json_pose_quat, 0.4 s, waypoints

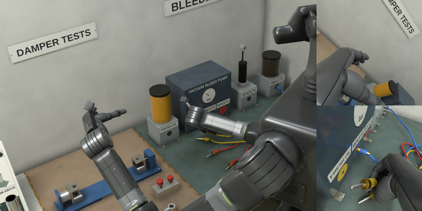R 531 -323 33, 38 -14 -91, -35 -94 0, 0, tips 12 58 100, 24 28 93, 7 46 63, -10 43 55, -22 42 50. L 589 142 387, 14 -97 -17, -96 -18 21, 96, tips 15 12 123, 21 -106 124, 4 -106 125, -13 -107 122, -28 -104 102. Base. Camera -274 889 1124, 55 -63 -54, -79 -61 -8
{"right": {"position": [0.531, -0.323, 0.033], "rotation": [0.037, 0.963, -0.173, 0.204], "gripper": 0.000, "thumb": [0.012, 0.058, 0.100], "index": [0.024, 0.028, 0.093], "middle": [0.007, 0.046, 0.063], "ring": [-0.010, 0.043, 0.055], "little": [-0.022, 0.042, 0.050]}, "left": {"position": [0.589, 0.142, 0.387], "rotation": [0.470, 0.629, -0.437, 0.439], "gripper": 0.096, "thumb": [0.015, 0.012, 0.123], "index": [0.021, -0.106, 0.124], "middle": [0.004, -0.106, 0.125], "ring": [-0.013, -0.107, 0.122], "little": [-0.028, -0.104, 0.102]}, "base": [0.000, 0.000, 0.000]}

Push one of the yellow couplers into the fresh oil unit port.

{"right": {"position": [0.529, -0.321, 0.033], "rotation": [0.034, 0.965, -0.161, 0.204], "thumb": [0.023, 0.071, 0.086], "index": [0.025, 0.027, 0.092], "middle": [0.007, 0.045, 0.062], "little": [-0.022, 0.042, 0.051]}}
